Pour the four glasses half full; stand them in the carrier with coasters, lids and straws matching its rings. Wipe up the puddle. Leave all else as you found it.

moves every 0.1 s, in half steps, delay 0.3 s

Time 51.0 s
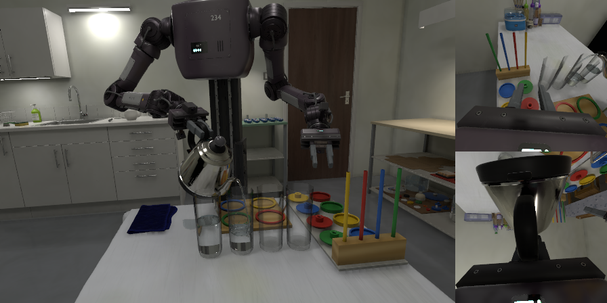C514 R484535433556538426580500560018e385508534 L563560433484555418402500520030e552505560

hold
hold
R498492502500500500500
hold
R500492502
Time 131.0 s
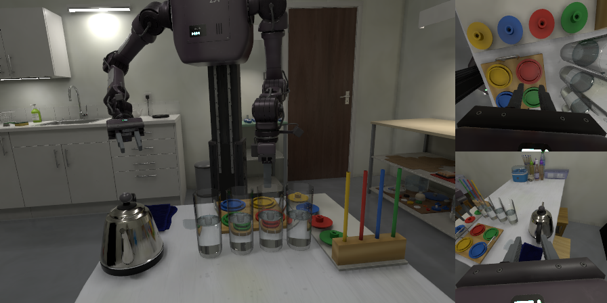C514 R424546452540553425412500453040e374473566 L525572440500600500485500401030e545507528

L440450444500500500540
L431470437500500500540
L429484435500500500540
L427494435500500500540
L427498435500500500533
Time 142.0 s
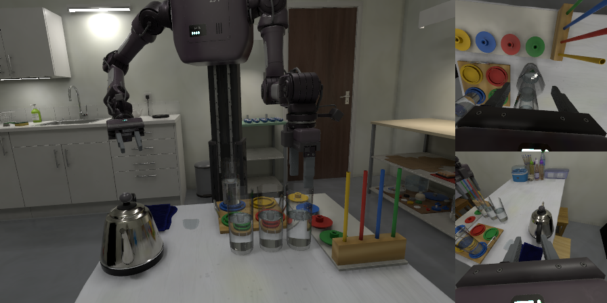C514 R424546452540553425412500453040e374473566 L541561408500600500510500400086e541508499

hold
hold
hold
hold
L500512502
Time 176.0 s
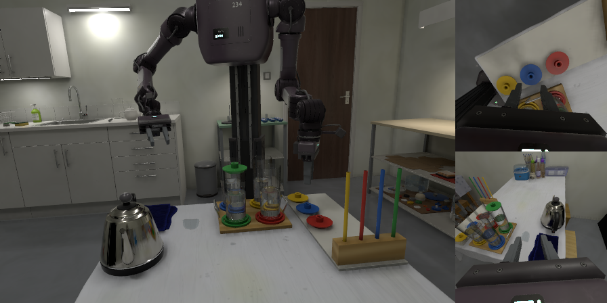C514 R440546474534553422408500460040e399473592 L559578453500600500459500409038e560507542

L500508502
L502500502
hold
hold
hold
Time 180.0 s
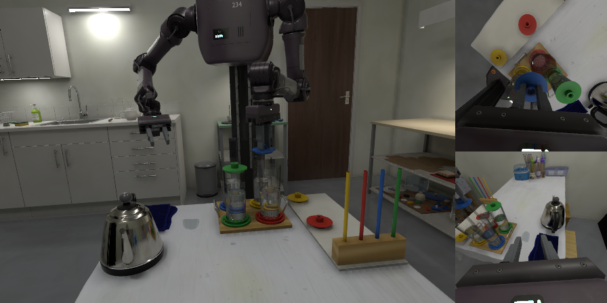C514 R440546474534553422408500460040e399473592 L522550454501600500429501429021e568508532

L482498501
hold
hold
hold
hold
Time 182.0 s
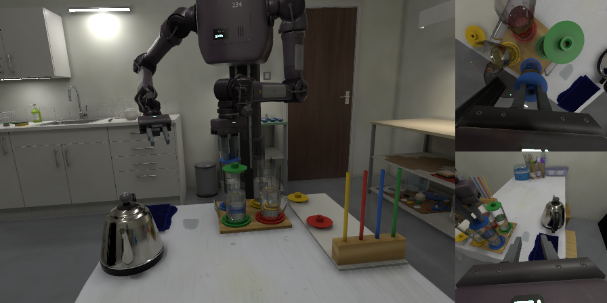C514 R440546475534553422408500460040e399473592 L498560465500600500419500441021e564509528

hold
hold
hold
hold
L508480499
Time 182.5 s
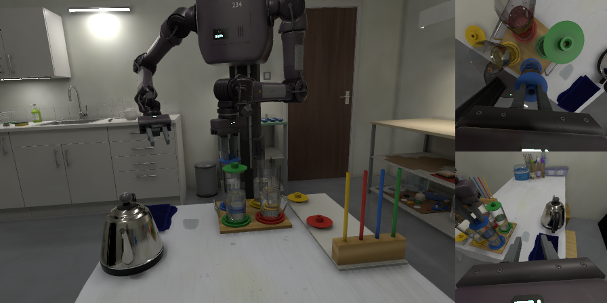C514 R440546474534553422408500460040e399473592 L498560465500600500419500441028e564509528

L518438493
L541428479e500498504
L572460463
L593490453
L601498449
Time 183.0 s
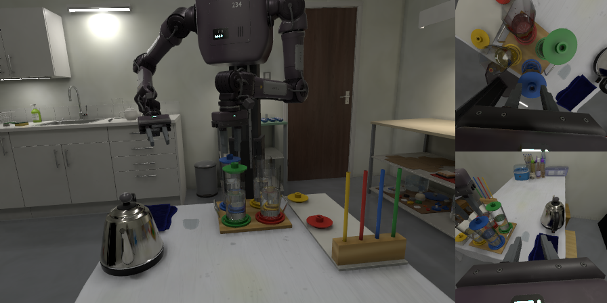C514 R440546474534553422408500460040e399473592 L501552464500600500419500441038e564509527

L601498449
L599498449
L597500449
L597502447
L597512449
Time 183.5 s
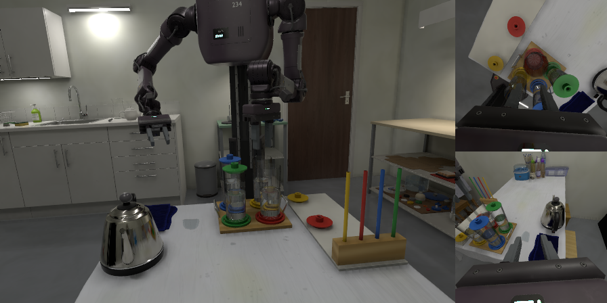C514 R440546474534553422408500460040e399473592 L526549450500600500419500441038e564508531

L595526451
L583544458
L566560465
L548572475
L533580486
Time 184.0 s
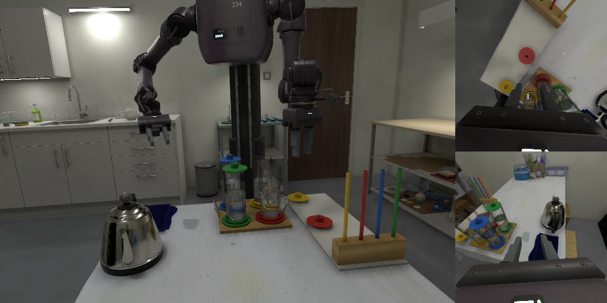C514 R440546474534553422408500460040e399473592 L551554436500600500419500441038e561509526

L520584493
L510586497
L502586500
L500586500
L502566502
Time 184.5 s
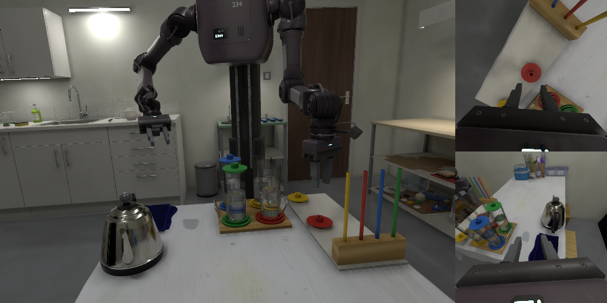C514 R440546474534553422408500460040e399473592 L561575431500600501419500441038e561508520

L502530502
hold
L500498502
hold
hold
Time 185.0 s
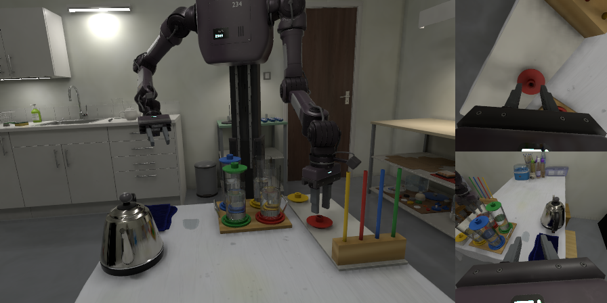C514 R440546474534553422408500460040e399473592 L561592430500600500419500441038e561508516

hold
L500514502
L498528504
L500532504
L502530502500500500462
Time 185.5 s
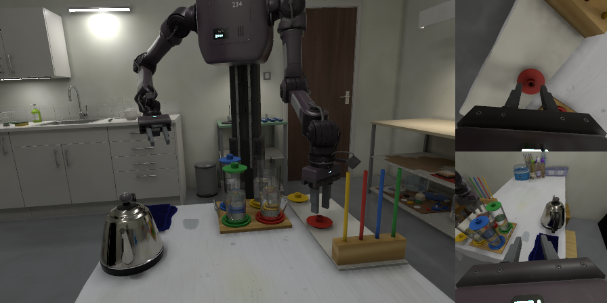C514 R440546474534553422408500460040e399473592 L561592430500600500419500441038e561508516

L502522502
L500510502
hold
hold
hold
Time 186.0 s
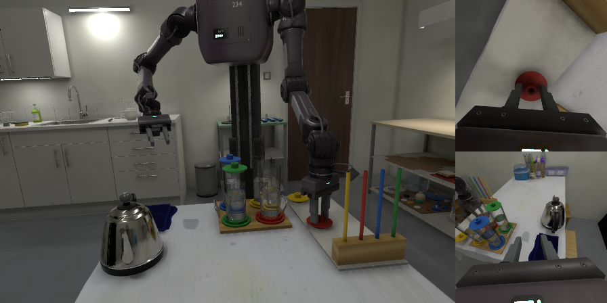C514 R440546474534553422408500460040e399473592 L561599431500600500419500441038e561507513

hold
hold
hold
L502458502
L502416502
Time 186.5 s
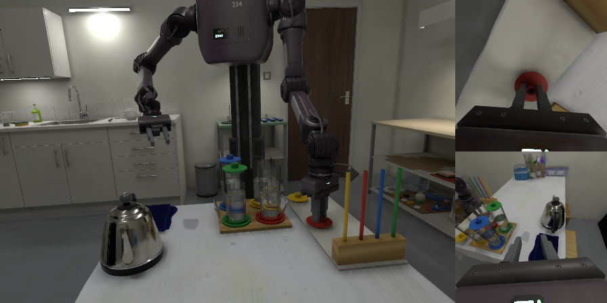C514 R440546474534553422408500460040e399473592 L561600431500600500419500441021e561507513

L500400502
L500402504500500500500
L498402502
L494404502500498500500
L482406503500494500500
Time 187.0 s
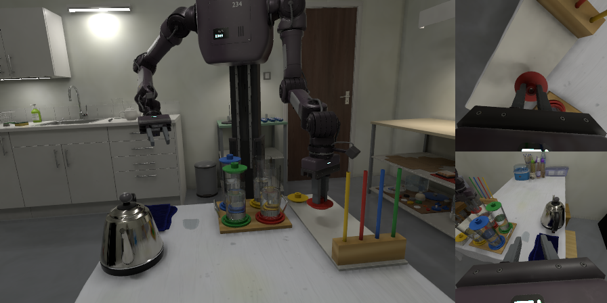C514 R440546474534553422408500460040e399473592 L560583431500600500419500441021e561508519

L468412506502490500500
L448426508502484500500
L432442509500478500500
L419464512500474502500
L419482512500472502500
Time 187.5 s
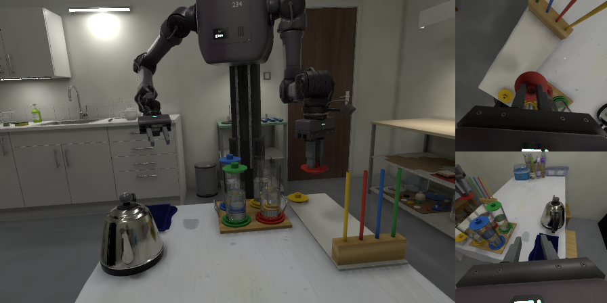C514 R440546474534553422408500460040e399473592 L555557432500600500423500436021e561508522

L448494508500482500500
L484498503
L500500502
hold
hold
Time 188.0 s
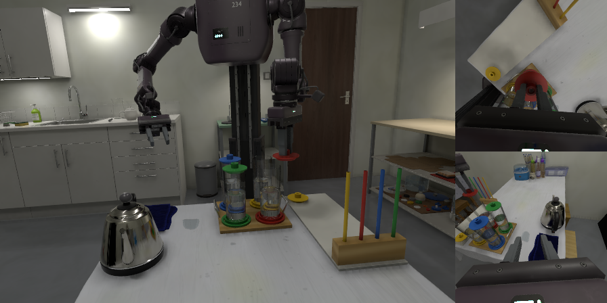C514 R440546474534553422408500460040e399473592 L537551434501600500437501422021e562508520

hold
L476506524
L453514543
L455520541
L470524528
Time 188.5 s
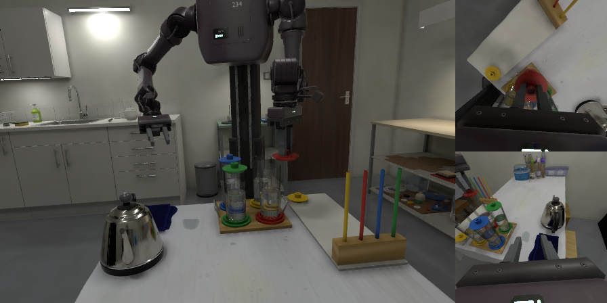C514 R440546474534553422408500460040e399473592 L536551434500600500437500422021e562508520

L485526515
L496526504500500502500
L502524502
L504520502
L502510502
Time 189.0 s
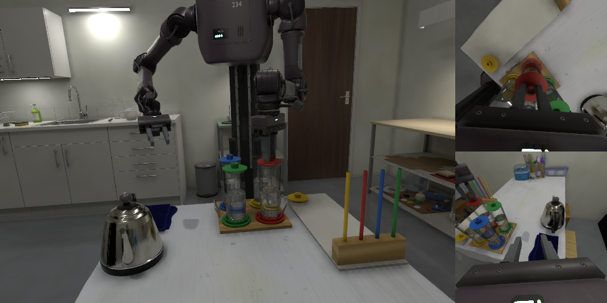C514 R440546475534553422408500460040e399473592 L527556442501600500437500422021e563509525

hold
hold
hold
L502506502500500500517
hold
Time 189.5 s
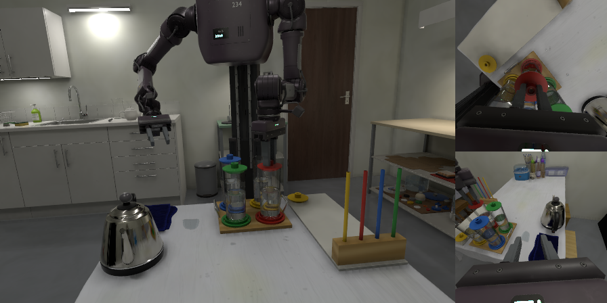C514 R440546475534553422408500460040e399473592 L527560442500600500437500422021e562509525

hold
hold
hold
hold
L506480506500502500500
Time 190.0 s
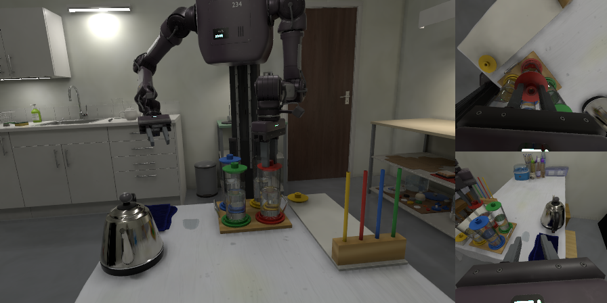C514 R440546474534553422408500460040e399473592 L527560442500600500437500422037e562509525

L513438513500504500500e507500508
L528428532500514500500e514500529
L552460561500526500500
L570490579500534500500
L574500583500536500500
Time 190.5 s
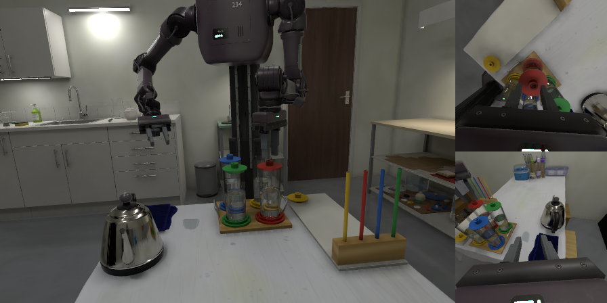C514 R440546474534553422408500460040e399473592 L529552444500600500435500424038e563509526

L570512581500536500500
L565528576500534500500
L557548564500530500500
L544564549500522500500
L530576534500514500500
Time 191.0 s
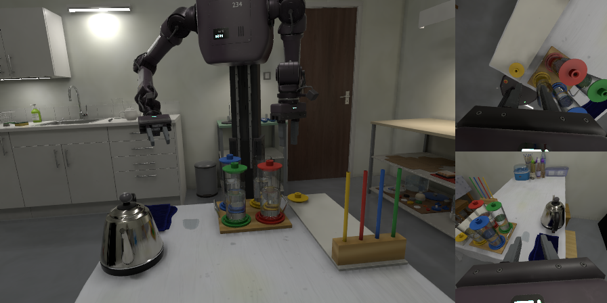C514 R440546475534553422408500460040e399473592 L547551465500600500414500449038e568505550

L521582521500510498500
L513584511
L506584506500502500500
L502586502
L502584502
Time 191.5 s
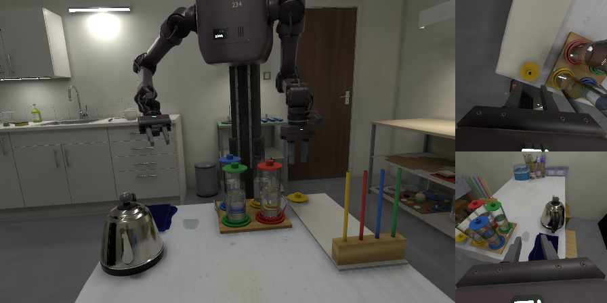C514 R440546474534553422408500460040e399473592 L556571475500600500407500464038e565499564

L502564500
L502530502
L502506502
hold
hold
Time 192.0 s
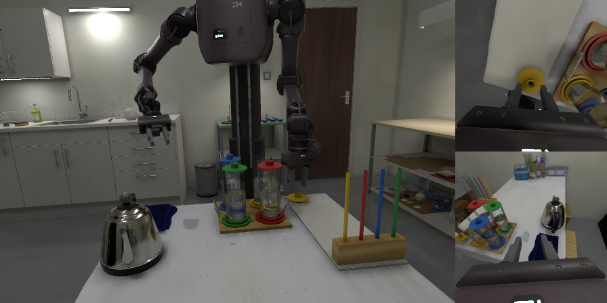C514 R440546474534553422408500460040e399473592 L556591475500600500407500464038e565502558

hold
L502514502
L502528502
L504534502
L502532502500500500462
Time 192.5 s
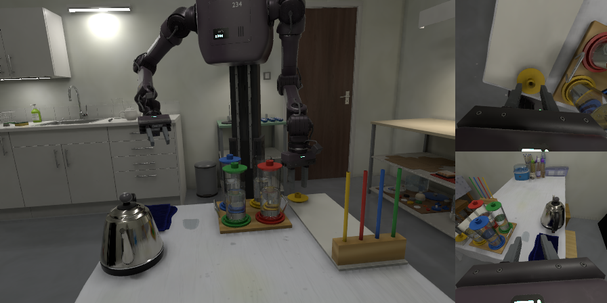C514 R440546474534553422408500460040e399473592 L556592475500600500407500464038e565502558

L502520502
L502508502
hold
hold
hold
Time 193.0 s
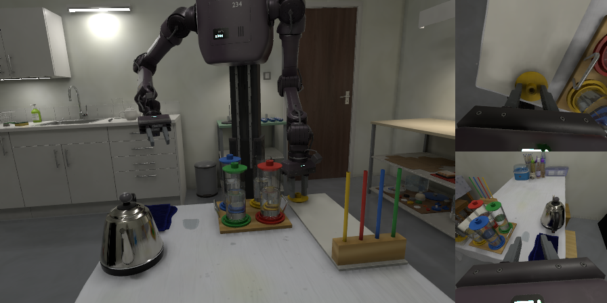C514 R440546474534553422408500460040e399473592 L557599476500600500407500464038e565503555

hold
hold
hold
L500454500
L500406500
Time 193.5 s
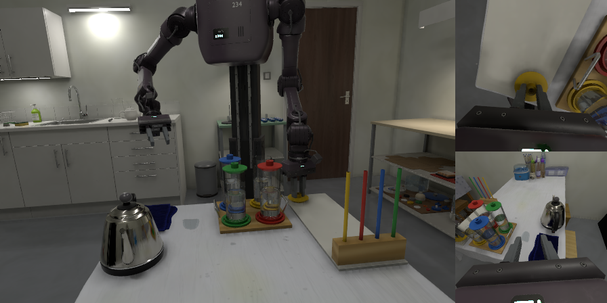C514 R440546474534553422408500460040e399473592 L557600476500600500407500464020e565503555

L502388502
L502390502
L494390498
L485394489
L470402476
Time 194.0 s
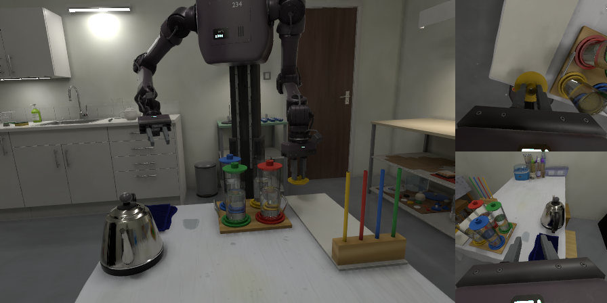C514 R440546474534553422408500460040e399473592 L557580475500600500407500464020e565500561

L453416463
L435438452
L424460443
L418480440
L422494443
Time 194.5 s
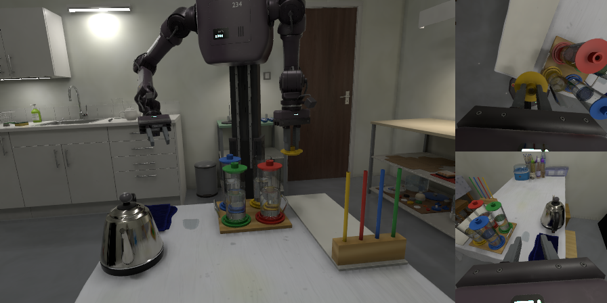C514 R440546474534553422408500460040e399473592 L548554469501600500407500464020e568501559

L451498465
L485498489
L500500502
hold
hold
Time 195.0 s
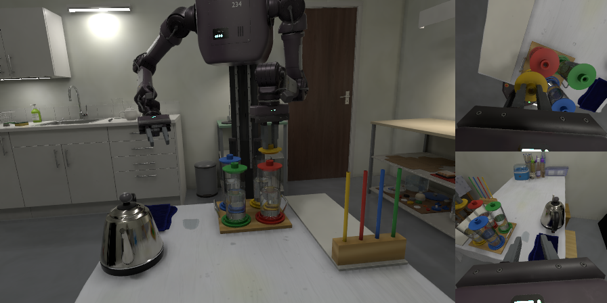C514 R440547474534553422408500460040e399473592 L529551456501600500407501464020e567508537

hold
hold
hold
L488504533
L476512564
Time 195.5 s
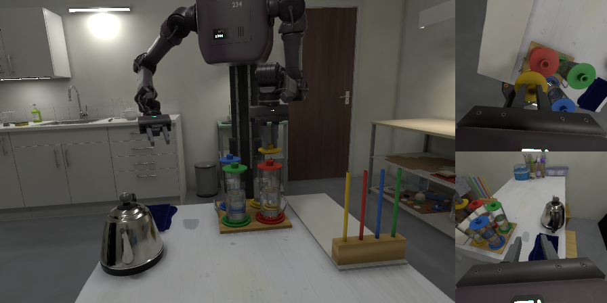C514 R440546474534553422408500460040e399473592 L529551456500600500407500464020e567508538

L480518562
L487524541
L493528521
L500526504
L502524500
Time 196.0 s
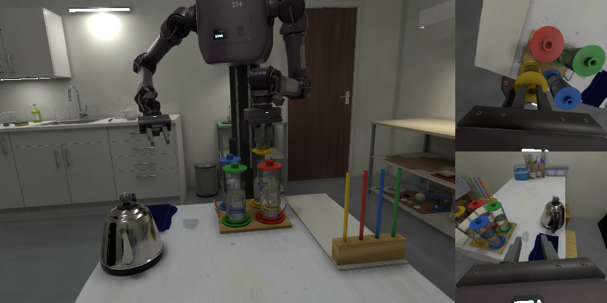C514 R440546475534553422408500460040e399473592 L525554467501600500407500464020e572506543

L502518502
L502510504
hold
hold
hold
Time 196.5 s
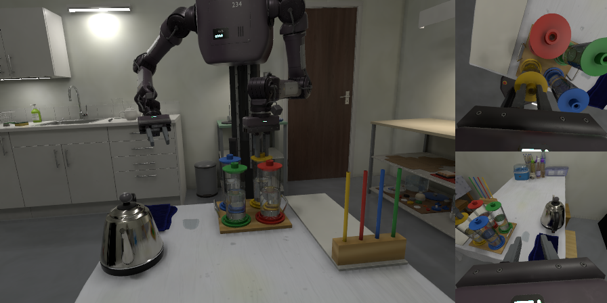C514 R440546474534553422408500460040e399473592 L524560468500600500407500464020e573506544

L502504502500500500518
hold
hold
hold
hold
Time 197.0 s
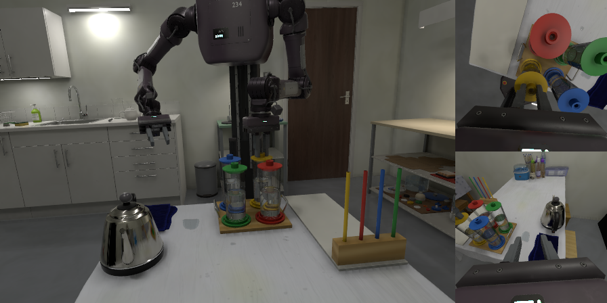C514 R440546474534553422408500460040e399473592 L524560468500600500407500464020e573506544

hold
L504494500500500500483
L510460495498500500500
L517428487494500498500e506500494
L538442463483500493500e527498484
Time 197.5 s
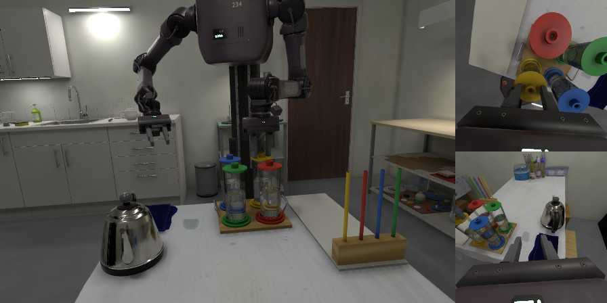C514 R440546474534553422408500460040e399473592 L524560468500600500407500464038e573506544

L560472440473500490500
L571488427469500488500
L573492425467500488500
L573492425467500488500
L573492425469500488500
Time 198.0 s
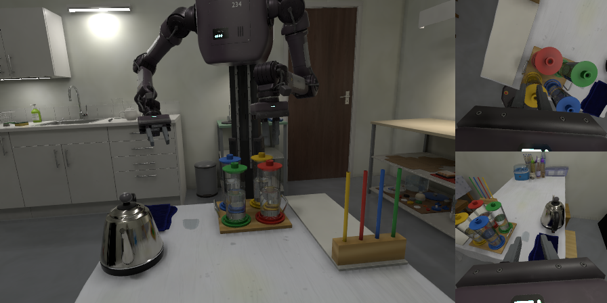C514 R440546474534553422408500460040e399473592 L534549458506599485407500464021e579505541

L573492425471500488500
L573494425473500490500
L573494425475500490500
L573494427477500492500
L573494427479500493500
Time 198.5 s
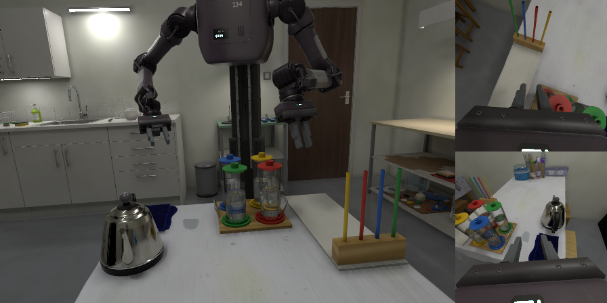C514 R440546474534553422408500460040e399473592 L553547436516589457407500464021e598498532

L571496429481500493500e518488477
L571494429483500493500e514488473
L571496429486500495500e506494474
L567502431488500495500
L558510436490500495500
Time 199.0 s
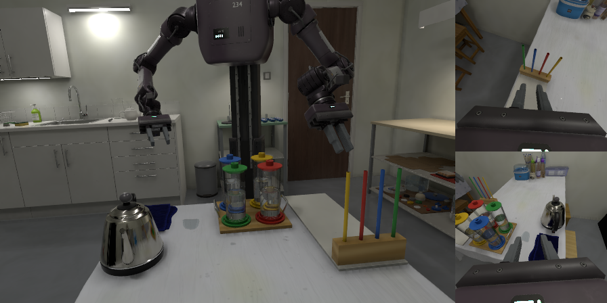C514 R440546474534553422408500460040e399473592 L573546415523578441407500464021e607493525

L542520445492500497500
L525528460
L511518479
L502506496
hold
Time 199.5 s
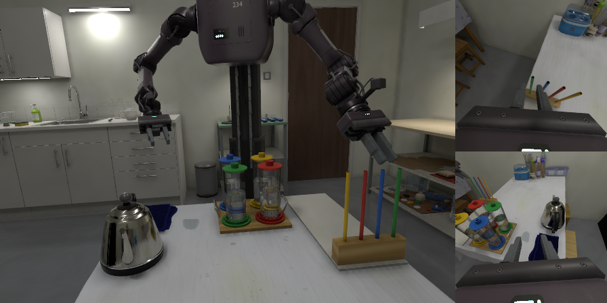C514 R440546474534553422408500460040e399473592 L588549397525571434407500464021e607493517

L500498504
hold
hold
hold
L503514488
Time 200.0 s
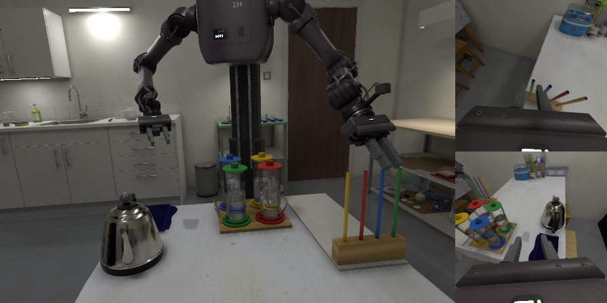C514 R440546474534553422408500460040e399473592 L589551395525571434407500464021e605493514

L504526474
L508530469
L510528473500500500486
L507516485
L502506496
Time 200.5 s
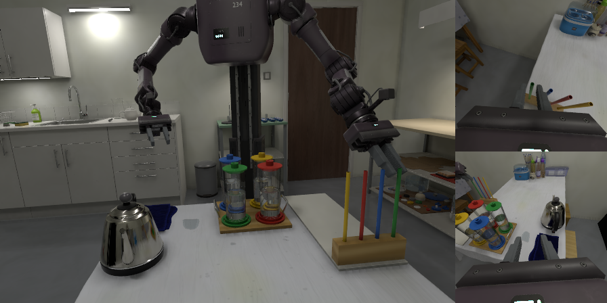C514 R440546474534553422408500460040e399473592 L589555391525571434407500464021e603494511

hold
hold
hold
hold
hold
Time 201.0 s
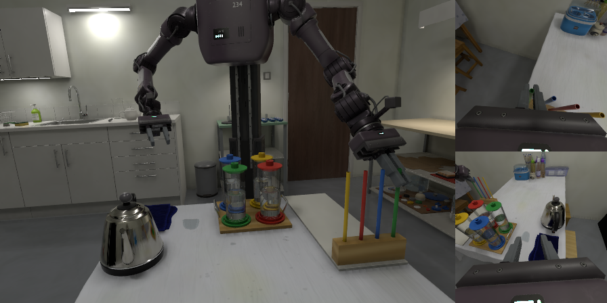C514 R440546474534553422408500460040e399473593 L590558387525571434407500464007e600495508

hold
L502454502
L502408502
L500388502e519490509
L498390504e510494503
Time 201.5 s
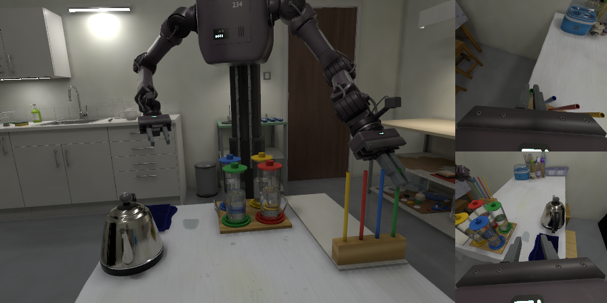C514 R440546474534553422408500460040e399473592 L590558387525571434407500464007e600495508

L489392509e496502502
L473398514500502500500e484510503
L454410525500506500500e478514504
L436422534500508500500
L425436541500508500500
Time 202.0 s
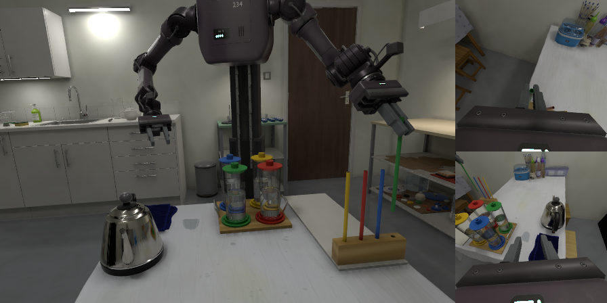C514 R441546474534553422408500460040e399473592 L589528389525571434406500465007e604493511

L417446546500508500500
L415452548500508500500
L413458548500508500500
L411464548500508500500
L411470550500508500500
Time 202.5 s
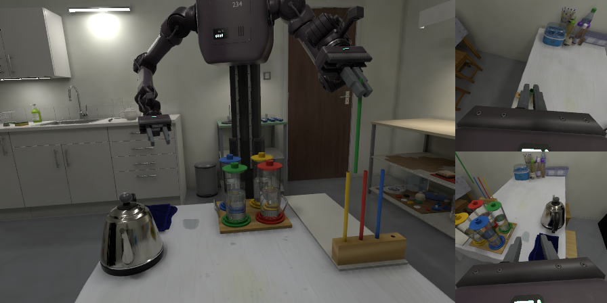C514 R440546474534553422408500460040e399473592 L569510399520571432404500472007e597498513

L407480551500508502500
L407488553500508502500e500492466
L407494553500508500500e497490458
L405498553500508500500e489488451
L407500551500508500500e478490449
